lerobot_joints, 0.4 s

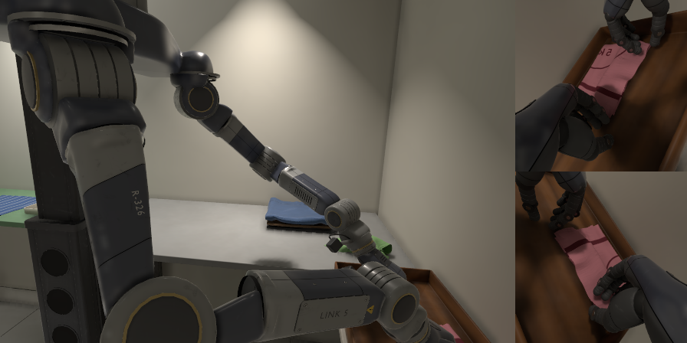R joints 35 41 -79 66 42 -38 -2, 579 -97 816, 6 3 -100, 85 53 7, 15, tips 15 32 125, 21 62 125, 4 62 125, -13 62 122, -27 64 109. L joints 33 50 -94 66 45 -31 13, 572 68 812, 6 -4 -100, -83 55 -7, 15, tips 15 -32 125, 21 -62 125, 4 -62 126, -13 -63 121, -28 -65 109. Torso joints 667. Base. Camera 345 -550 1259, -12 97 -21, 99 13 2
{"right_j1.pos": 35.5, "right_j2.pos": 40.9, "right_j3.pos": -78.7, "right_j4.pos": 66.3, "right_j5.pos": 41.7, "right_j6.pos": -38.3, "right_j7.pos": -1.8, "right_grip.pos": 15, "right_thumb_x.pos": 15.3, "right_thumb_y.pos": 32.1, "right_thumb_z.pos": 124.6, "right_index_x.pos": 20.7, "right_index_y.pos": 61.6, "right_index_z.pos": 125.0, "right_middle_x.pos": 3.9, "right_middle_y.pos": 62.0, "right_middle_z.pos": 125.2, "right_ring_x.pos": -12.7, "right_ring_y.pos": 62.0, "right_ring_z.pos": 121.6, "right_little_x.pos": -27.4, "right_little_y.pos": 64.2, "right_little_z.pos": 109.4, "left_j1.pos": 32.6, "left_j2.pos": 50.1, "left_j3.pos": -94.3, "left_j4.pos": 65.7, "left_j5.pos": 44.7, "left_j6.pos": -31.1, "left_j7.pos": 12.9, "left_grip.pos": 16, "left_thumb_x.pos": 15.1, "left_thumb_y.pos": -31.9, "left_thumb_z.pos": 124.6, "left_index_x.pos": 21.5, "left_index_y.pos": -61.6, "left_index_z.pos": 125.4, "left_middle_x.pos": 4.1, "left_middle_y.pos": -61.9, "left_middle_z.pos": 125.8, "left_ring_x.pos": -12.8, "left_ring_y.pos": -62.8, "left_ring_z.pos": 121.4, "left_little_x.pos": -27.7, "left_little_y.pos": -64.7, "left_little_z.pos": 109.3, "t1.pos": 666.9, "forward.pos": 0.0, "left.pos": 0.0, "turn_left.pos": 0.0}

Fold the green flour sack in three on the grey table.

{"right_j1.pos": 38.8, "right_j2.pos": 39.1, "right_j3.pos": -80.0, "right_j4.pos": 71.0, "right_j5.pos": 38.9, "right_j6.pos": -41.3, "right_j7.pos": -0.3, "right_grip.pos": 17, "right_thumb_x.pos": 15.3, "right_thumb_y.pos": 32.0, "right_thumb_z.pos": 124.6, "right_index_x.pos": 20.7, "right_index_y.pos": 62.6, "right_index_z.pos": 125.0, "right_middle_x.pos": 3.9, "right_middle_y.pos": 63.0, "right_middle_z.pos": 125.2, "right_ring_x.pos": -12.7, "right_ring_y.pos": 62.3, "right_ring_z.pos": 121.5, "right_little_x.pos": -27.4, "right_little_y.pos": 65.2, "right_little_z.pos": 109.4, "left_j1.pos": 36.9, "left_j2.pos": 49.6, "left_j3.pos": -95.7, "left_j4.pos": 70.3, "left_j5.pos": 43.6, "left_j6.pos": -33.8, "left_j7.pos": 13.2, "left_grip.pos": 17, "left_thumb_x.pos": 15.1, "left_thumb_y.pos": -30.9, "left_thumb_z.pos": 124.6, "left_index_x.pos": 21.5, "left_index_y.pos": -62.6, "left_index_z.pos": 125.4, "left_middle_x.pos": 4.1, "left_middle_y.pos": -62.9, "left_middle_z.pos": 125.8, "left_ring_x.pos": -12.8, "left_ring_y.pos": -62.9, "left_ring_z.pos": 121.4, "left_little_x.pos": -27.7, "left_little_y.pos": -64.8, "left_little_z.pos": 109.3, "t1.pos": 667.1, "forward.pos": 0.1, "left.pos": 0.2, "turn_left.pos": 0.0}
